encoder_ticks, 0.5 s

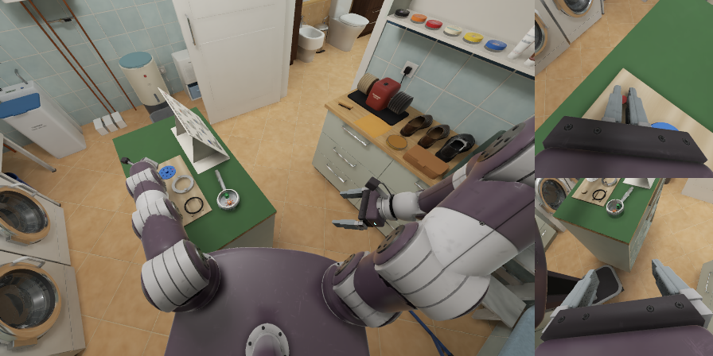R joints 44 5 25 133 55 51 16, 291 -212 292, 27 63 -73, 94 -34 5, 94. L joints 40 102 -10 38 -59 21 -102, 536 671 34, 26 61 -75, 92 -40 -1, 13. Torso joints 864. Base. Camera 13 6 868, 55 3 -83, 6 -100 0
2550,2109,2336,3558,2674,2627,2230,94,2499,3214,1934,2481,1376,2283,884,13,864,0,0,2048

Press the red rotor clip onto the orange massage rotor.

2550,2109,2335,3557,2674,2627,2230,94,2460,2834,2221,2762,833,2254,1453,0,864,0,0,2048
